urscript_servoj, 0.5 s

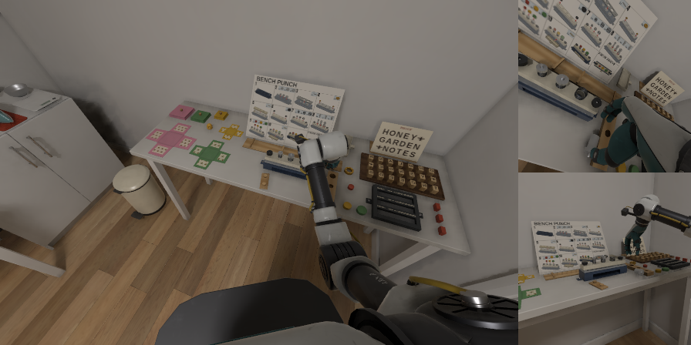R joints 24 8 88 -9 -88 34, 526 -327 914, -11 8 -99, 79 -60 -14, 57, tips 15 11 125, 24 82 125, 6 83 126, -10 40 66, -21 39 59. Torso joints 419. Base. Camera 70 -17 1517, 63 -11 -77, -17 -99 0
servoj([0.4138, 0.1354, 1.5406, -0.1655, -1.5321, 0.5958])
rq_move(105)
set_thumb([0.015, 0.011, 0.125])
set_index([0.024, 0.082, 0.125])
set_middle([0.006, 0.083, 0.126])
set_ring([-0.010, 0.040, 0.066])
set_little([-0.021, 0.039, 0.059])
set_torso([0.419])
set_base([0.000, 0.000, 0.0000])

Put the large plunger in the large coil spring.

servoj([0.3344, 0.1946, 1.5339, -0.0954, -1.4913, 0.6336])
rq_move(106)
set_little([-0.021, 0.039, 0.060])
set_base([0.000, 0.000, -0.0001])
